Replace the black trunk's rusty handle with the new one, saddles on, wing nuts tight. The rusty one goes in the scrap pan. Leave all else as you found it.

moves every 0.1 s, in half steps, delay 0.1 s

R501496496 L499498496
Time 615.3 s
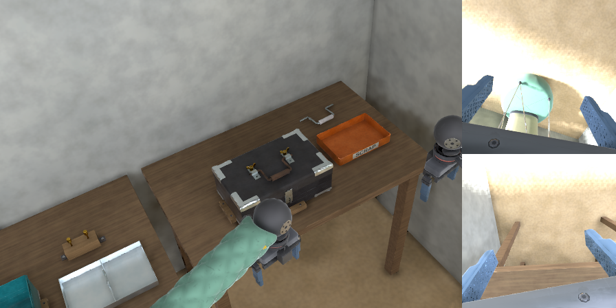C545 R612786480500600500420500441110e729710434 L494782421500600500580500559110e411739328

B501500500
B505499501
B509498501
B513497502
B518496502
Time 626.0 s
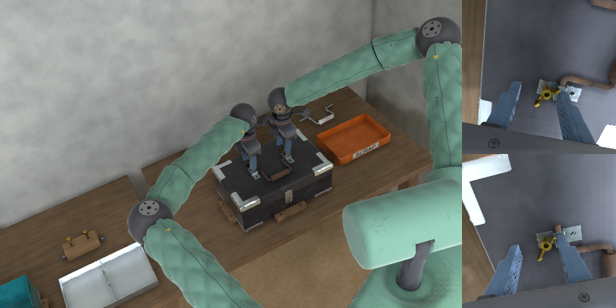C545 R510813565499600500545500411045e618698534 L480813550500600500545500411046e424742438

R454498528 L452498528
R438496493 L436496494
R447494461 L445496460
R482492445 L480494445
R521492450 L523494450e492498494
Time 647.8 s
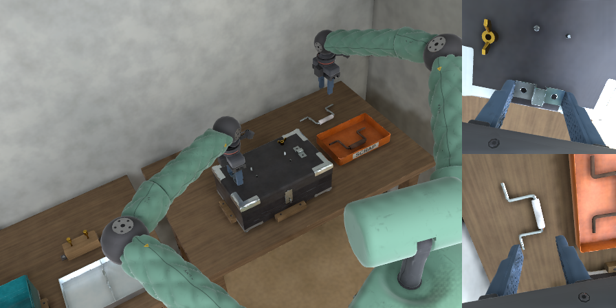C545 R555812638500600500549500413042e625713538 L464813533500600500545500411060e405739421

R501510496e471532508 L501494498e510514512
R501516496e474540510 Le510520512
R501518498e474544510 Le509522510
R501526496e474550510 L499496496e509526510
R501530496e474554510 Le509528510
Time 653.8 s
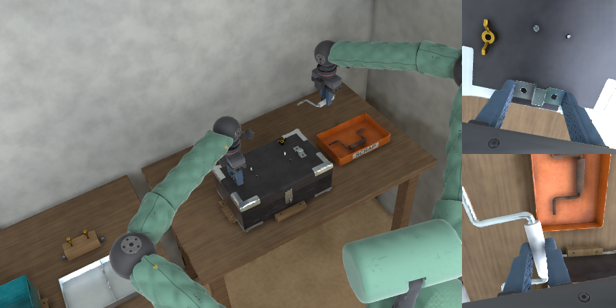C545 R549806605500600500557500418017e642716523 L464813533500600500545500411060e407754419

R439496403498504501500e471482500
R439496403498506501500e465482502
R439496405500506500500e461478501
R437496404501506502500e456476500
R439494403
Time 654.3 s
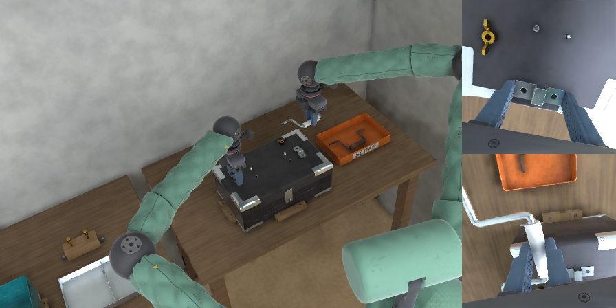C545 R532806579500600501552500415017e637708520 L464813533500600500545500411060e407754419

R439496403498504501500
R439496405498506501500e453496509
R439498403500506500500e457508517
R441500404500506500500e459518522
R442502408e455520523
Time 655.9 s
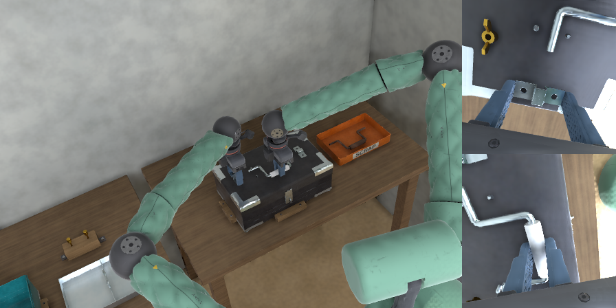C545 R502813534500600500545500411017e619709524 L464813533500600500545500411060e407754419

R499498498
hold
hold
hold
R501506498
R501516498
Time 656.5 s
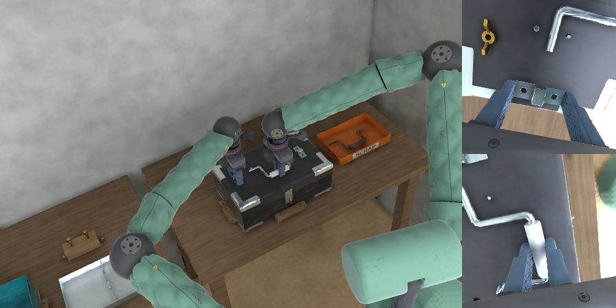C545 R502813535500600500545500411017e619709525 L464813533500600500545500411060e407754419

R501518498
R499512498
R499506496
R501502496500500500525
hold
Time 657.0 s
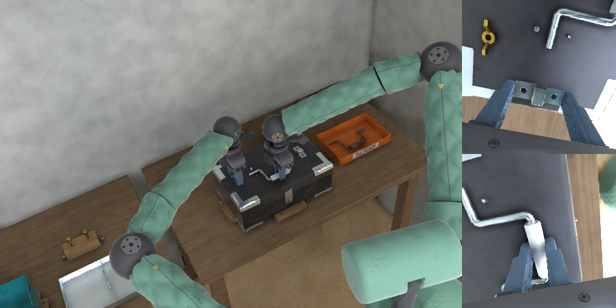C545 R502818534500600500545500411017e618710525 L464813533500600500545500411060e407754419

hold
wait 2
R499496498
hold
hold
R503472503
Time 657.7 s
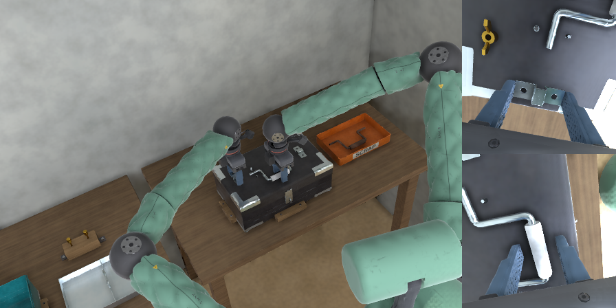C545 R502818535500600500545500411042e618711526 L464813533500600500545500411060e407754419

R512448513501500502534
R532452541
R550472567
R559488581
R556496578
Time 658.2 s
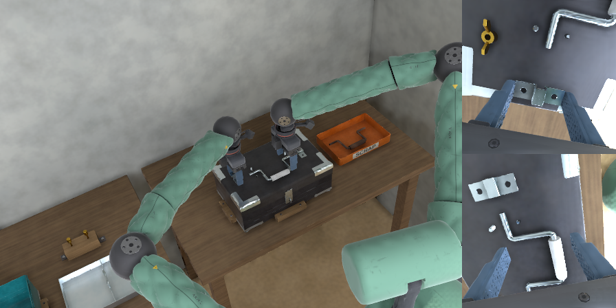C545 R512809548499600500545500411076e631713524 L464813533500600500545500411060e407754419

R545498564
R534498546501500498500
R524500533
R516500518
R508500506
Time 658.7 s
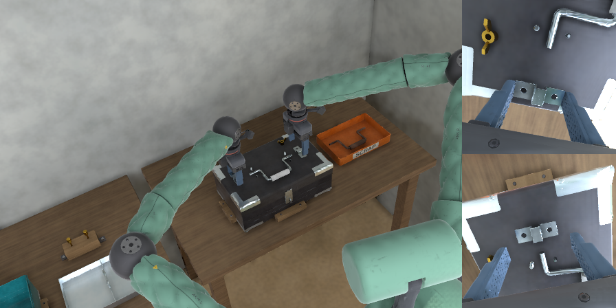C545 R521810561500600500545500411076e638717525 L464813532500600500545500411060e407754419

hold
R499496498
hold
hold
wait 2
R498496494
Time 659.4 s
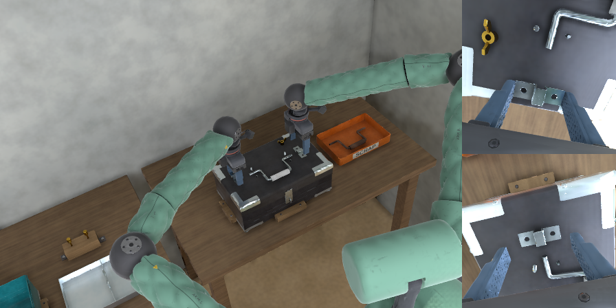C545 R522810562500600500545500411076e638717525 L464813533500600500545500411060e407754419

hold
hold
hold
R501506498
R503516497
R503520497
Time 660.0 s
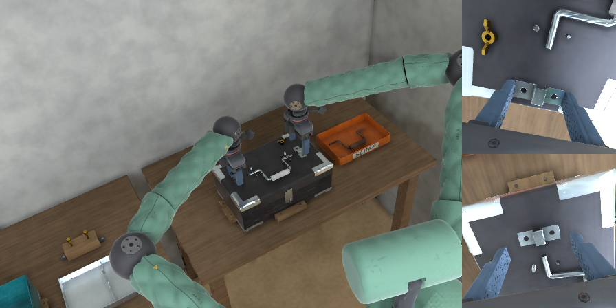C545 R522812561500600500545500411076e637718525 L464813533500600500545500411060e407754419

R501520498
R499520498
R499518498
R499510498
R501502496
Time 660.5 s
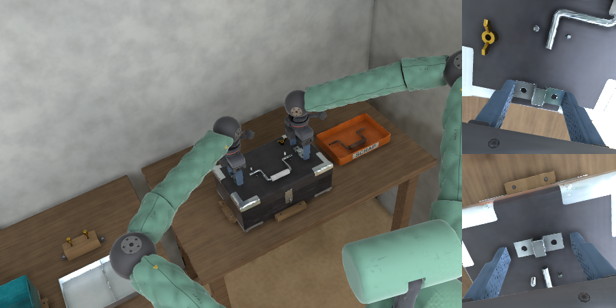C545 R522818561500600500545500411076e636719526 L464813533500600500545500411060e407754419

R501498496
hold
R499498498500500500460
R499498498500500500460
R499498498500500500460
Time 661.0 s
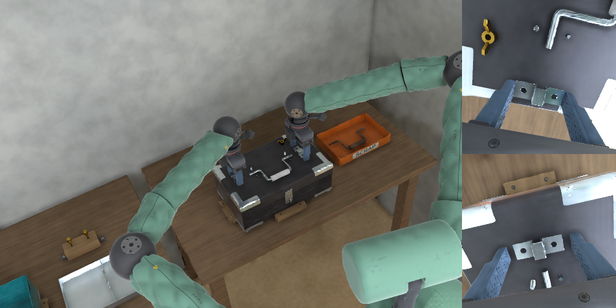C545 R522818561500600500545500411070e636719526 L464813533500600500545500411060e407754419

R501498498500500500460
R501498498500500500490
R499498496500500500490
R499498496500500500490
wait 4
R499480496 L516496506
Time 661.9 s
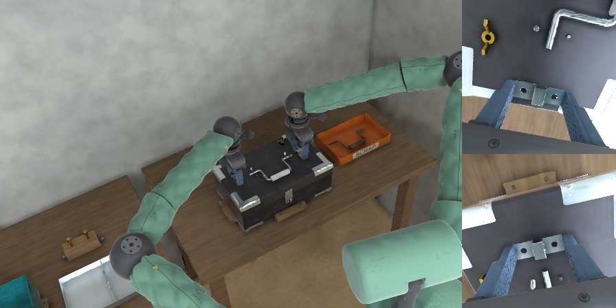C545 R522818561500600500545500411059e636719526 L464813533500600500545500411060e407754419

R492464494 L534496515
R475466484 L547498520502500501500
R460478476 L550498521
R455488475 L543500519
R460496478 L536500517
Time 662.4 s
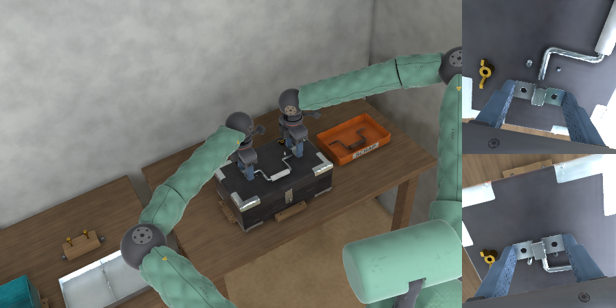C545 R514812558500600500545500411059e630715526 L476813538500600500545501411060e414754427

R475502484 L526502511
R487504489 L518502505
R494500493
hold
hold
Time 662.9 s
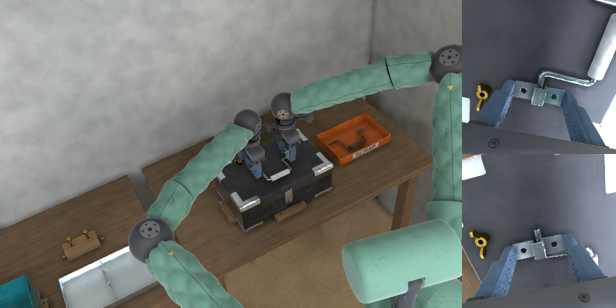C545 R510814556500600500545500411059e626714526 L480814540500600501545501411060e417754430

L499496498
R501498498 L499498498
R501504498 L499502498
R501508498 L499506498
R499512496 L499512498
R499514496 L499514498
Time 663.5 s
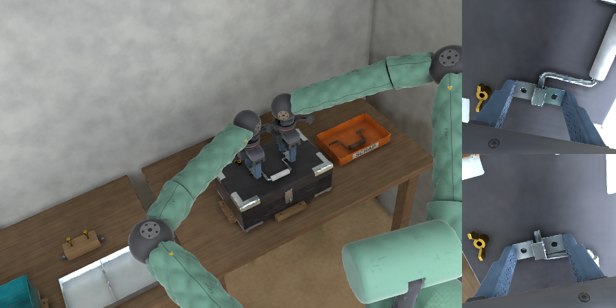C545 R510815556500600500545500411059e626715527 L480816541500600501545501411060e417755430

R501514498 L499514496
R501510498 L499510496500498500500
R499502498
hold
hold
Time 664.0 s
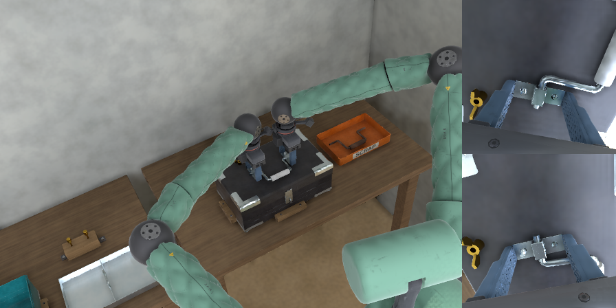C545 R510818556500600500545500411059e625716527 L480818541500600501546501411060e417757430

R499500498500500500517 L499500498500500500517
hold
hold
L501500496
R501494496 L501494496
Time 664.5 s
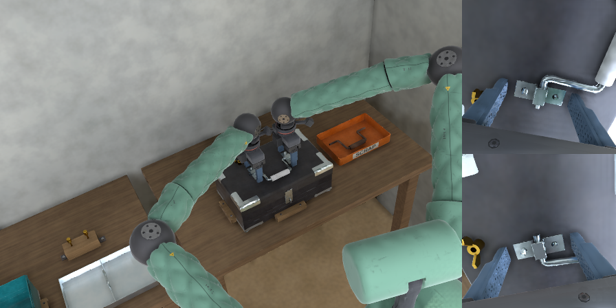C545 R510818556500600500545500411076e625716527 L480818541500600500546500411076e417757430

R499472498 L501472496
R499446504 L494446502
R494446531 L475446522
R488460560500500500460 L456460544500502500460
R486484568500498500460 L452484549500502500460
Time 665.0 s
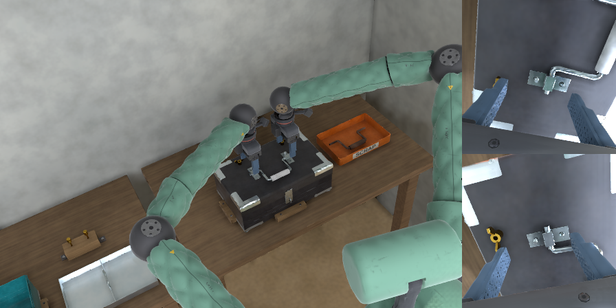C545 R509809563500600500545500411075e625714526 L474809546500600500545500411077e419753431

R486498560500498500460 L456498544500502500460
R493504540502500499477 L470504527500502500472
R497502520 L483502513
R499498504 L494498502
hold
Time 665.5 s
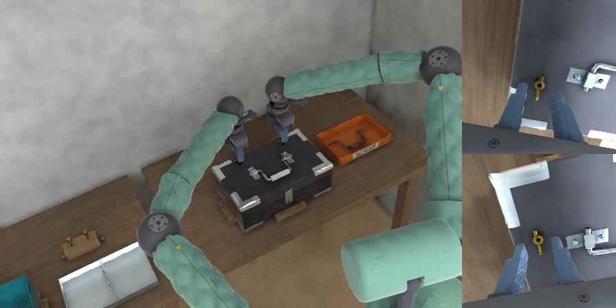C545 R507810574500600500546500411030e621716528 L467810554500600500544500410030e422754434

hold
hold
hold
L499498498
hold
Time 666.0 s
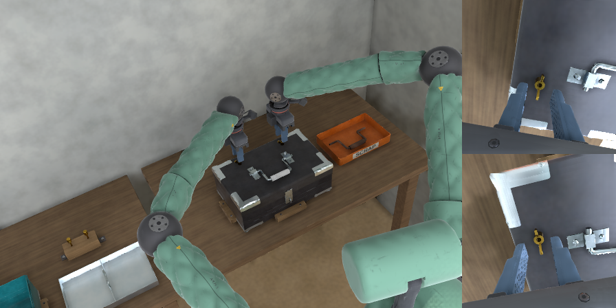C545 R507810574500600500545500411030e620716528 L467810554500600500544500410030e422754434

hold
R501506498 L501508496
R501518498 L501518496500498500500
R499518498 L499518498
R499510498 L499510498
hold
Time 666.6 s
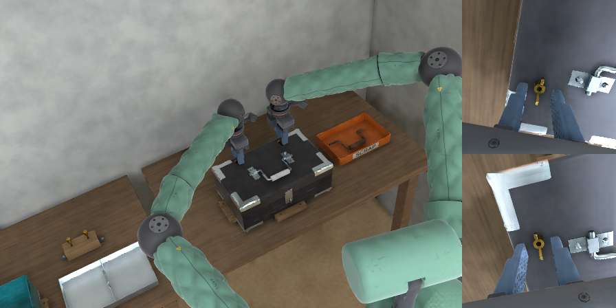C545 R507814574500600500545500411030e620718529 L467814554500600500545500411030e422756435

hold
R501496496500500500470 L501496496502500499470
hold
hold
hold
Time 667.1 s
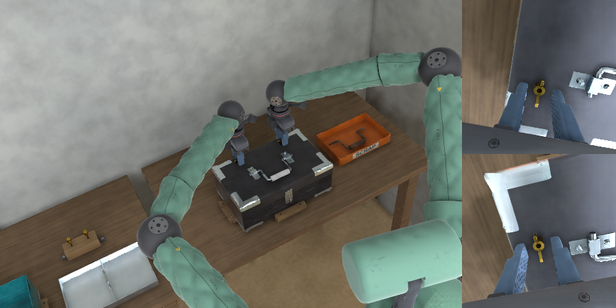C545 R507814574500600500545500411016e620718529 L467814554500600501545500411011e421757434

hold
hold
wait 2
R500480492500498500500 L502480493
R500464485500496500500 L509466489500496500500
R503466466500490500500 L524468476500490500500
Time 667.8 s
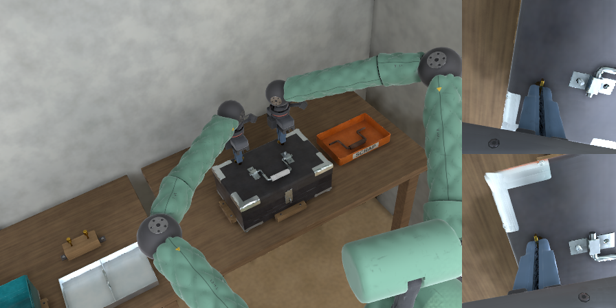C545 R507812573500600500546500411003e621716528 L468812553500600500545500411003e421755434

R505480446500482500500 L538480464500486500500
R505492446500482500500 L538490464500488500500
R504498455500486500500 L529498471500490500500
R501502468500490500500e495516510 L521504479500492500500
R499502482500492500500 L513504488
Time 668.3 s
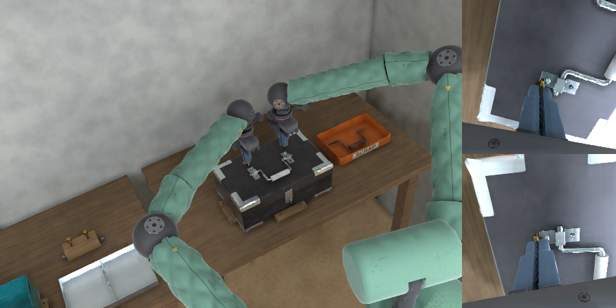C545 R508809561500600500558500418003e625716527 L476809546500600501554501416003e419752432

L506500492499498498500
hold
R501496496
hold
hold
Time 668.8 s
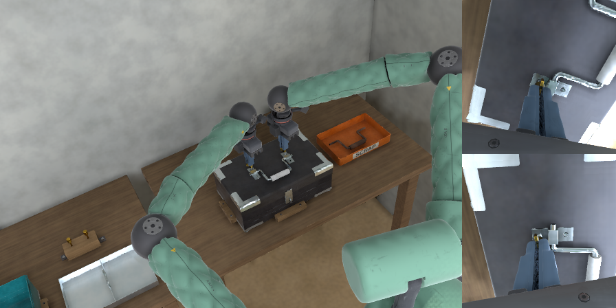C545 R508810560500600500560500420003e626716527 L478810545500600500556500417003e419752431

R501498498 L501500498
R501502498 L501504498
R501508496 L499508498
R499510496 L499510496
R499510498 L501510496
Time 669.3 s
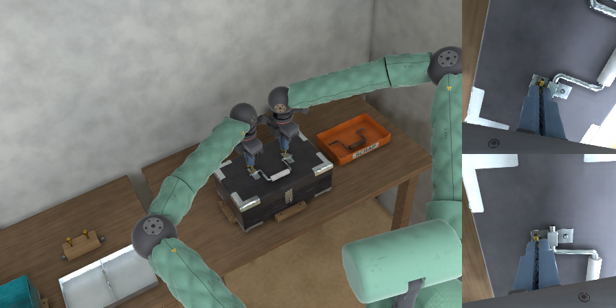C545 R508811560500600500560500420003e625717528 L478812545500600500556500417003e419754431

R499506498500506500500 L499506496501504502500
R501500496500532500500 L499502498501530502500
R501500496500554500500 L499502498500554500500
R501500496500540500500 L499502498498542501500
hold
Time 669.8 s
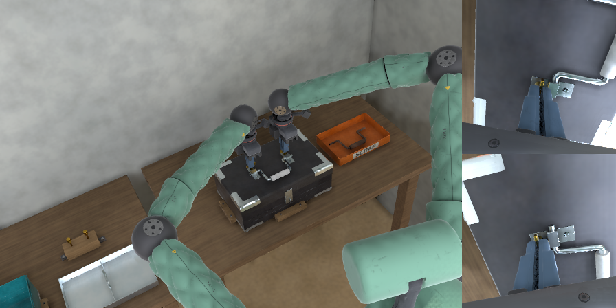C545 R508813560500600500538500407003e624715527 L478813545500600501534500406003e419755432

hold
hold
R499500496499500498540 L501502496501500502540
R499500496499500498540 L499502496501500502540
R499500496500500500540 L499502496500502500540
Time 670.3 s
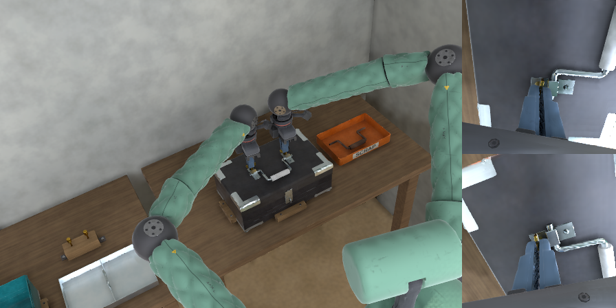C545 R508813560500600500536500407026e623715527 L478813545500600500531500405004e419755432

R501496496500500500519 L501502496500500500540
R501494496 L501496496500500500519
hold
R489494499 L490494501
R472496504 L473496506
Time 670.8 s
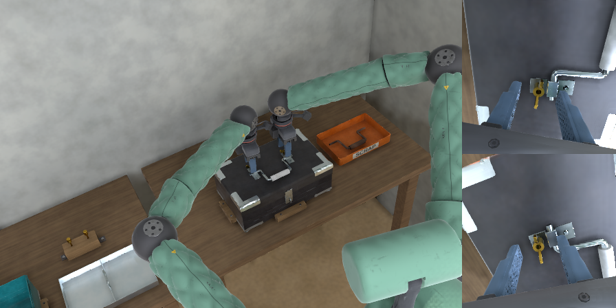C545 R508813560500600500536500407045e623714527 L477813545500600500530500405045e419755432

R461498515 L461498517500498500500
R459498531500496500500 L461498532500496500500
R483498542501494502500 L486496544500494500500
R522496546501494502500 L522496546502494501500
R549496532501494502500 L549496527502494501500
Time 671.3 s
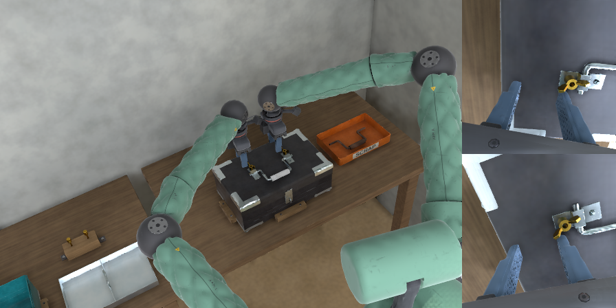C545 R502813569500600500539500408045e617717529 L472813555500600500534500406045e424756437

R559496502502494499500 L559496496501494502500
R541496468502494499500 L541496468500494500500
R507494446500494500500 L503496447502492499500
R471494448499494498500 L467496449502492499500
R443496467499494498500 L441496469499494498500
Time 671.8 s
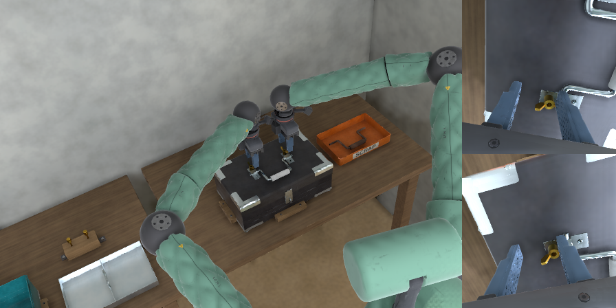C545 R508813563500600500544500410044e623716528 L478813548499600501540501408045e420755433

R441498498500494500500 L442498502498494499500
R464500533500494500500 L464500535498494501500
R502500549501494502500 L506500548500494500500
R540500545501494502500 L541498542501494502500
R557496517500494500500 L556496513501494502500
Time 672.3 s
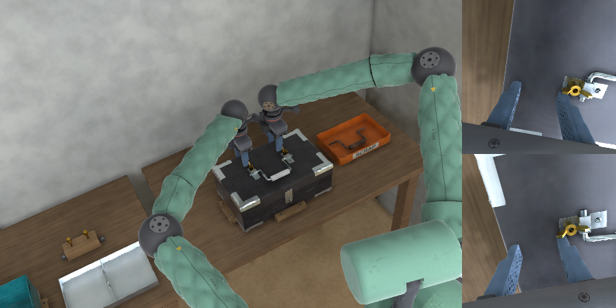C545 R502814569500600500549500413045e616717529 L471814554500600500545499411045e423756435

R553494483500494500500 L552494479502494499500
R520492455502494499500 L520494453502494499500
R483494440502494499500 L482494443502494499500
R455494453500492500500 L452496457499494498500
R439496482498492501500 L437498485499492498500
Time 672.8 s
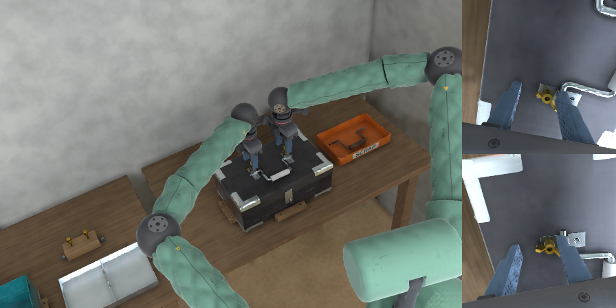C545 R506813562500600501555501416045e622716528 L475813546500600501550501414045e419755432

R453500518498494499500 L454498520498494501500
R484502546500496500500 L487500548498494501500
R521500550501494502500 L526500549501494502500
R553498533501494502500 L554498528501494502500
R556494500502494499500 L555494497502494499500
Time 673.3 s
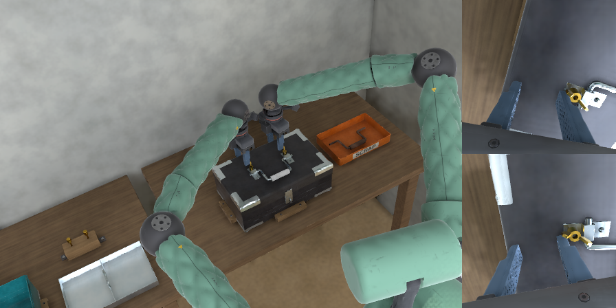C545 R504814570500600499559500420044e620719530 L474814555500600499555499417045e426756438

R538494464502494499500 L537494462502494499500
R502494443502494499500 L500494444502492499500
R467494443499492498500 L466494445500494500500
R447494467499492498500 L446496470500494500500
R444498501500494500500 L441498504499494498500
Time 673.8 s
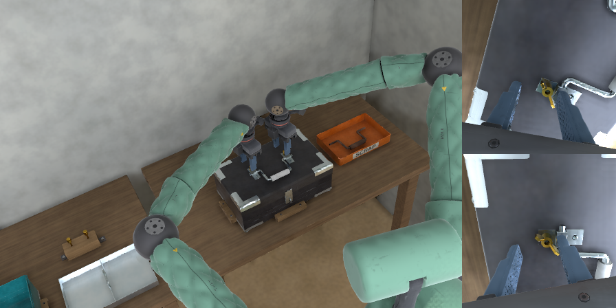C545 R503813561500600501565500424045e619717529 L473813546500600501560501420045e417755430

R470502534498496501500 L470500534498494499500
R507500552498494501500 L507500552499494502500
R538498545501494502500 L541498542501494502500
R555496517502494501500 L558496513502494501500
R546494478502494499500 L546494478502494499500
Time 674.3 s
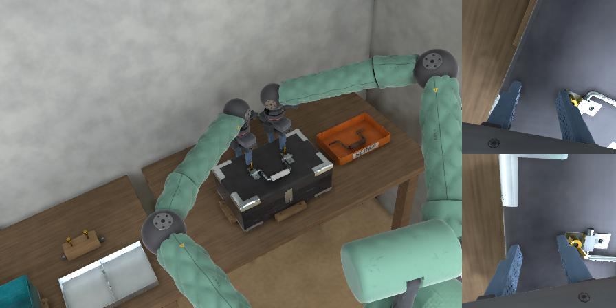C545 R506814570500600500568500427044e621720530 L475814555500600500565500424045e426755437

R518492447502494499500 L518494447502494499500
R485492440500492500500 L480494439502492499500
R453496453499492498500 L451496454499492498500
R458498470 L455498475
R493498490 L494500493
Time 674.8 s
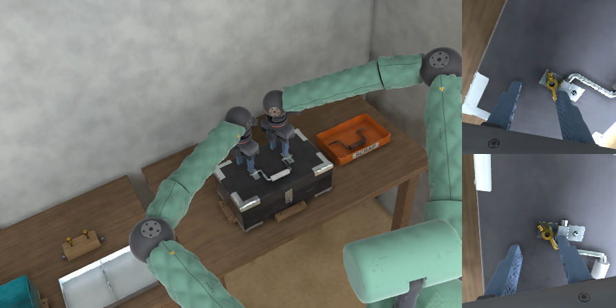C545 R502814559501600500573500431045e619717529 L471814544501600501569500428045e416755429

R526496503499500502491 L525496501499500502491
R537494504 L538492502
R529494500500500500479 L529492498500500500479
R513494496 L513496496
R503496497
